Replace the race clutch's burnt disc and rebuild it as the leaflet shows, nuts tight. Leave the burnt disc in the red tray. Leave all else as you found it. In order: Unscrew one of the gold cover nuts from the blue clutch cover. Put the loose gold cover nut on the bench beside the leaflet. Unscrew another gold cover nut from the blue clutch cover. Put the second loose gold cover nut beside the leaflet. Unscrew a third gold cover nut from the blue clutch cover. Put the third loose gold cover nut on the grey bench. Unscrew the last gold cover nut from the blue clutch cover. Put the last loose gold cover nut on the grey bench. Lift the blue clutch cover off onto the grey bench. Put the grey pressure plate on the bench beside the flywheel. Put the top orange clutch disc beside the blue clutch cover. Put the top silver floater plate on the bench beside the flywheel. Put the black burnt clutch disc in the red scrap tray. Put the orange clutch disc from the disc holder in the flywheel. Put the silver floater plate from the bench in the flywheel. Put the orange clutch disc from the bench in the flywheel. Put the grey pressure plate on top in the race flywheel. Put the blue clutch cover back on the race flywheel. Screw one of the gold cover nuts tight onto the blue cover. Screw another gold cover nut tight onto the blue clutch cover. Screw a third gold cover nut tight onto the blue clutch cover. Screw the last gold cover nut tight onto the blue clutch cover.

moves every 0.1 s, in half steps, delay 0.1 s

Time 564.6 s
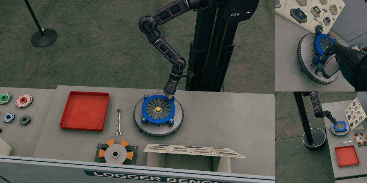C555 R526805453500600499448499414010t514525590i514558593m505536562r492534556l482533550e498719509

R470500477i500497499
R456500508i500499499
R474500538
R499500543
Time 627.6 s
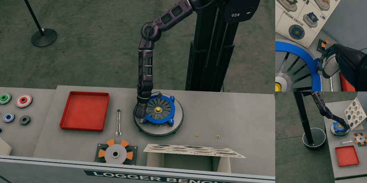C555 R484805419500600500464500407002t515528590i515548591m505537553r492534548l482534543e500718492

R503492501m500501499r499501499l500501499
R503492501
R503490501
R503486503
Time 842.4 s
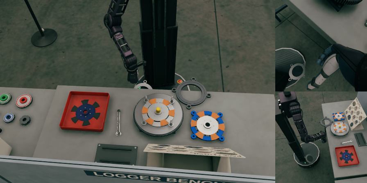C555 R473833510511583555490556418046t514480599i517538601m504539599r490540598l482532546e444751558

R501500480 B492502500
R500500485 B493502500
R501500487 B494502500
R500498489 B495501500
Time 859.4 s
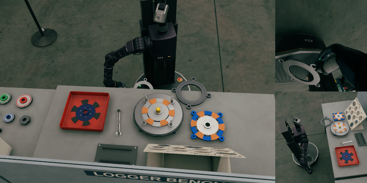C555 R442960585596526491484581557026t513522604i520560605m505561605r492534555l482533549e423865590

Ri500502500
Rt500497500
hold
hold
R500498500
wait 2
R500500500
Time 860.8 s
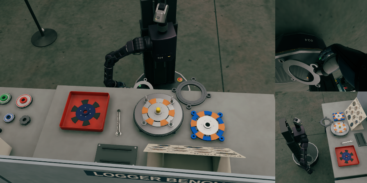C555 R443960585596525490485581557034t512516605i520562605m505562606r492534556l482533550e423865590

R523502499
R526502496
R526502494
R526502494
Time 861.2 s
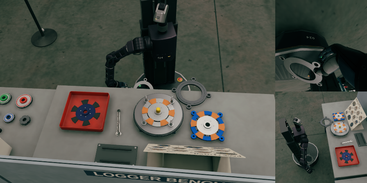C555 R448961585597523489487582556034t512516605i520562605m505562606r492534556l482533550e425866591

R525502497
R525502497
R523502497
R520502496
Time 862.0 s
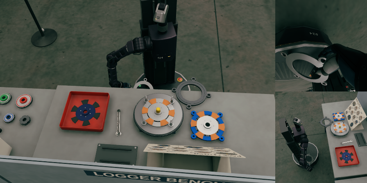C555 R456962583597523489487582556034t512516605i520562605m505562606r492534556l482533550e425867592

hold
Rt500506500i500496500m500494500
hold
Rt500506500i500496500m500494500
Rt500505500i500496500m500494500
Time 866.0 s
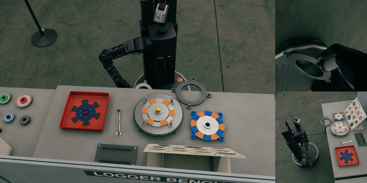C555 R459955573584554499453575546000t513532603i519545605m505545604r491536547l482535543e413853583

R506478487
R500490496499500503500
hold
hold
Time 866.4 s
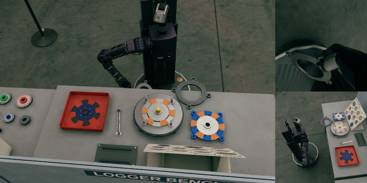C555 R461952570580561501445571544000t513532603i519545605m505545604r491537547l482535543e411851581

hold
hold
Re503496501
hold
Re510496503
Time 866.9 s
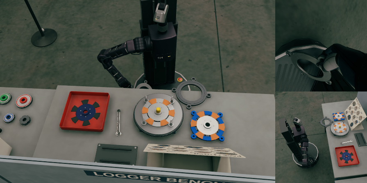C555 R461952571580560501445572544000t513532603i519545605m505545604r491537547l482535543e412851581

Re512496504
Re515494505
R500500500e517494504
Re519492503
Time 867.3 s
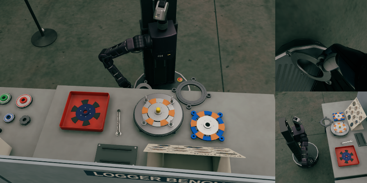C555 R461952570580560501445572543000t513532603i519545605m505545604r491537547l482535543e414850582

Re523490504
Re525490503
Re527488502
Re528488500
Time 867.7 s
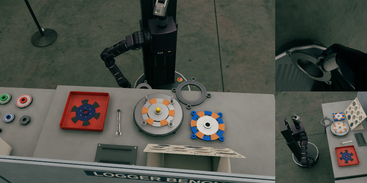C555 R461952570580560501446572544000t513532603i519545605m505545604r491537547l482535543e419848583

Rt505539473i495478487m498479486e530488499
Re532488498
Re533488497
Re535488495
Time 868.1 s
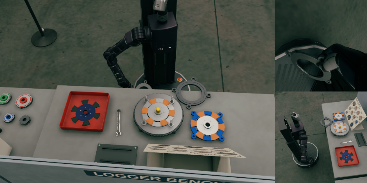C555 R461952570580560501446572544000t513532603i520545605m505545604r491537547l482535543e424847582

Re536488494
Re538488493
Re540490492
Re543490489
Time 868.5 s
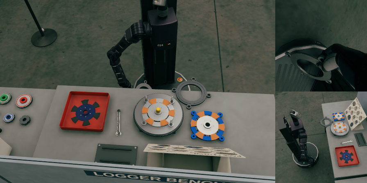C555 R461952570580560501446572544000t513532603i520545605m505545604r491537547l482535543e433844581

Re544490487
Re542492485
R500496500e536492488
Re530494490
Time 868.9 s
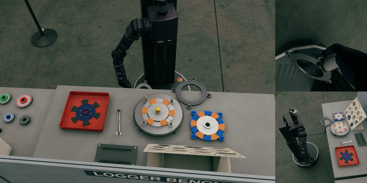C555 R461952570580560501446572544000t513532603i520545605m505545604r491537547l482535543e441843578

Re526498490
hold
hold
hold
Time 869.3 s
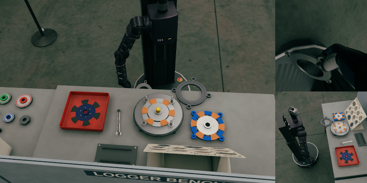C555 R461952570580560501446572544000t513532603i520545605m505545604r491537547l482535543e445843576

hold
R506484487496494510500
R514470477492488518500
R525458471491482521500
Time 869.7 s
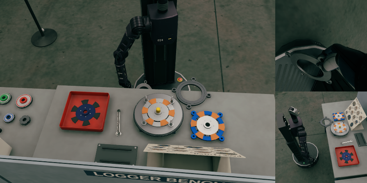C555 R462950568576565503439569539000t513532603i520545605m505545604r491537547l482535543e440840577

R527458472491482521500
R530458466490480523500
R529458465486480525500
R533458463487480527500
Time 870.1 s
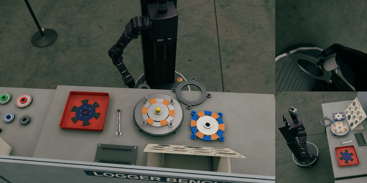C555 R466943564566574508427562528000t513532603i520545605m505545604r491537547l482535543e435837577

R533458463485478528500
R537460463485476528500
R541462462486474529500e524514490
R544466465486474529500e532520487
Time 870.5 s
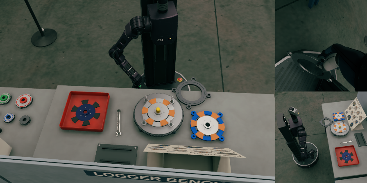C555 R473936556547588510412546508000t513532604i520544605m505545604r491537547l482535543e436838578

R542466466486476529500m498480487e536522488
R537472474488480524500e533522491
R529478480490484519500
R521486487493488514500
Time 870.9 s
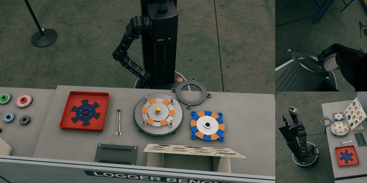C555 R479931550529595508405530492000t513532604i520544605m505545604r491537547l482535543e443841576

R530488484493488509500e538516526
R526488485493490509500e574520587
R514488492494490513500e583516600
R506488498496488517500e574510576
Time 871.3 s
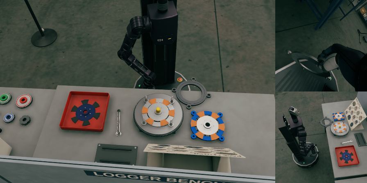C555 R483929548522597506404523484000t512532604i520544604m505544604r491537547l482535543e454845587

R513488490494486517500e562508542
R521488487492486518500e561508529
R530486484489482522500e568506524
R534484482490480523500e568506518
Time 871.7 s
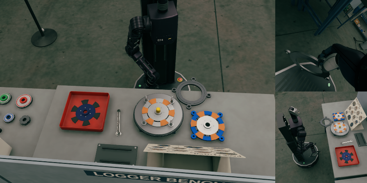C555 R486928545509600503404509474000t512532604i520544605m505544604r491537547l482535543e467846593

R527486487492484518500e548504511
hold
hold
hold
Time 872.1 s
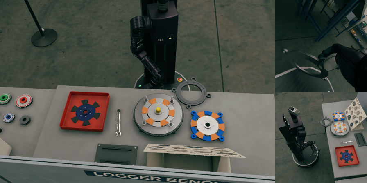C555 R489927544501600500406501467000t512532604i520544604m505545605r491537547l482535543e473847595

hold
hold
R502496499
hold
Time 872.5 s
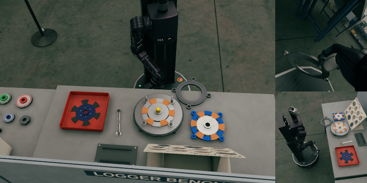C555 R489927544501600500406501467000t512532604i520544604m505545605r491537547l482535543e473847595

hold
R498484490500490500500
R496472480500480500500e483494511
R494462474499472498500e483492518
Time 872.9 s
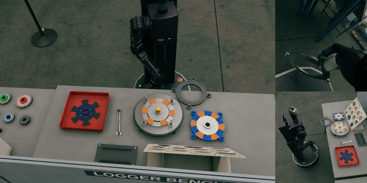C555 R489925543501600500407501464000t512532604i520544605m505545604r491537547l482535543e472847595

R493462473500472500500e487490522
R493462473500472500500e488492518
R493464473500472500500e480494510
R493468473500470500500
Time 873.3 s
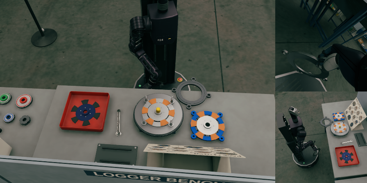C555 R487919537501600501415501447000t512532604i520544604m505545605r491537547l482535543e469845598

R494476474500466500500t507540473i494480488m498479486
R497482475499466498500e468494496
R496482474499466498500e474494500
R495482476500466500500e471494499
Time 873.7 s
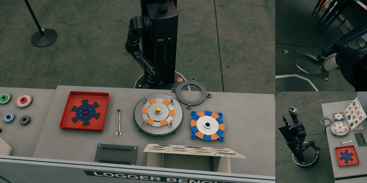C555 R486915533502600501429502430000t513532604i520544604m505544605r491537547l482535543e463844598

R495482476498466501500e461494490
R495484476498464501500
R496484474499466498500
R496482474499466498500
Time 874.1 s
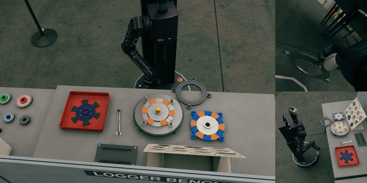C555 R485913527501600501450501414000t513532604i520544605m505544605r491537547l482535543e454843595

R496482474499466498500
R497482475500466500500
R495484476500468500500
R498486484500478500500
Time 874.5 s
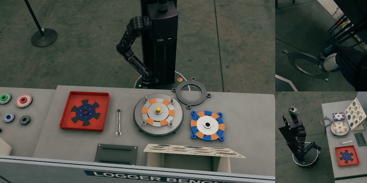C555 R484910523501600501468501405000t513532604i520544605m505544605r491537547l482535543e448841591

hold
R502494499
hold
hold
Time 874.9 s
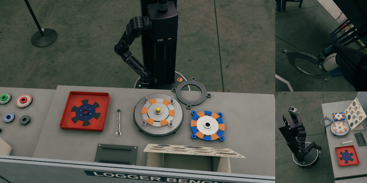C555 R484910522501600501474501403000t513532604i520544605m505544605r491537547l482535543e444840589

B496501499
B485503496
B470507492
B457510489
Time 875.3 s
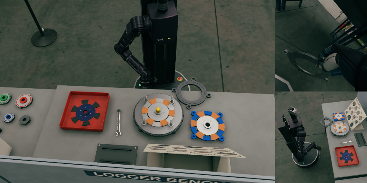C555 R483910527501600501473502404000t513532604i520544605m505544605r491537547l482535543e445840596

B448512486
B444513485
B446512486
B454510488
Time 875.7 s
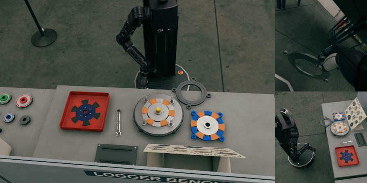C555 R483910550501600501470501405000t513532604i520544605m505544605r491537547l482535543e446840615

B466508491
Rt507540472m498479485 B482504495
hold
hold
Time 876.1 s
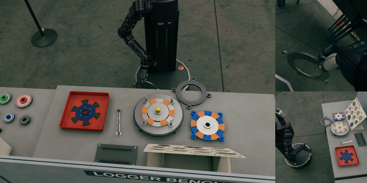C555 R483910563501600500467501405000t513532604i520544605m505544605r491537547l482535543e448840632

hold
hold
hold
hold
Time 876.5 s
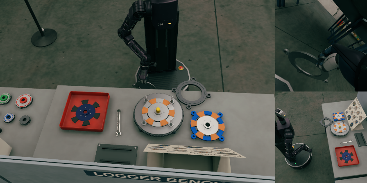C555 R483910562501600501467501405000t513531604i520544605m505544605r491537547l482535543e448840632

hold
hold
R502490499
R503484501e498488501
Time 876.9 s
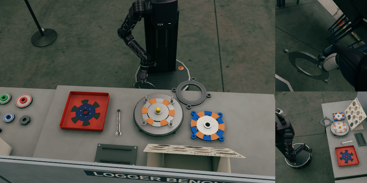C555 R483910562501600501467501405000t513531604i520544605m505544604r491537547l482535543e448840632

R500476500e498478501
R500470500e498470501
R500462500e498464501
R503454501e498458501
